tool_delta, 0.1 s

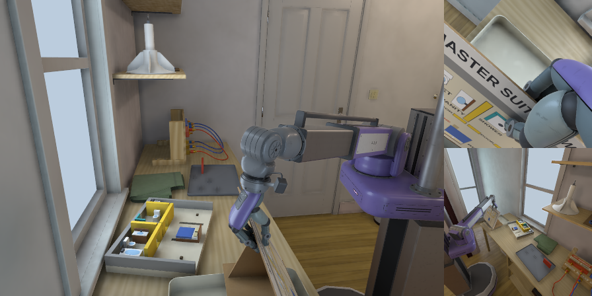R 94 394 532, 51 85 8, -85 52 -13, 2, tips 15 39 121, 21 60 122, 4 53 123, -13 54 119, -28 57 107. Base. Camera 1471, 0 30 95, 100 -1 0

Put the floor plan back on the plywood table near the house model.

R500475500500500500498t502513495i500496499m501493497r501499500l500499500 B500500500
